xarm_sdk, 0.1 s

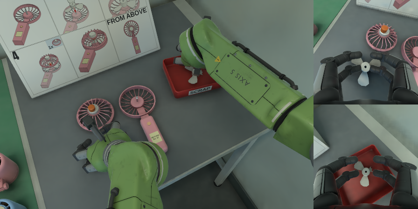R 500 -349 48, 36 -46 -81, -79 -62 0, 31, tips 18 -24 131, 18 23 131, -18 24 131, -18 -23 130. L 478 23 30, 68 5 -73, 8 -100 0, 16, tips 18 16 131, 18 -16 131, -18 -17 132, -18 18 132. Base. Camera 187 67 604, 41 -34 -85, -64 -77 -1
right.set_servo_cartesian([499.8, -348.8, 48.2, 180.0, -36.1, -51.9])
right.set_gripper_position(210)
right.move_thumb(18.3, -23.7, 130.6)
right.move_index(18.4, 23.5, 130.5)
right.move_middle(-18.4, 23.9, 130.7)
right.move_ring(-18.4, -23.5, 130.3)
left.set_servo_cartesian([478.0, 23.1, 29.9, -179.8, -43.0, 4.3])
left.set_gripper_position(106)
left.move_thumb(18.4, 16.2, 130.6)
left.move_index(18.4, -15.5, 130.7)
left.move_middle(-18.4, -17.1, 131.8)
left.move_ring(-18.4, 17.6, 131.8)
base.move(0.0, 0.0, 0.0)

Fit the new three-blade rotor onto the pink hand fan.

right.set_servo_cartesian([499.7, -348.8, 58.4, 179.8, -36.0, -51.8])
right.move_thumb(18.3, -24.3, 130.5)
right.move_index(18.4, 23.6, 130.5)
right.move_middle(-18.4, 24.2, 130.9)
right.move_ring(-18.4, -23.3, 129.8)
left.set_servo_cartesian([479.4, 21.0, 54.3, -179.7, -43.0, 1.2])
left.set_gripper_position(107)
left.move_thumb(18.4, 16.1, 130.6)
left.move_index(18.4, -16.4, 130.7)
left.move_middle(-18.4, -12.7, 130.3)
left.move_ring(-18.4, 13.4, 130.2)
base.move(0.0, -0.1, 0.0)
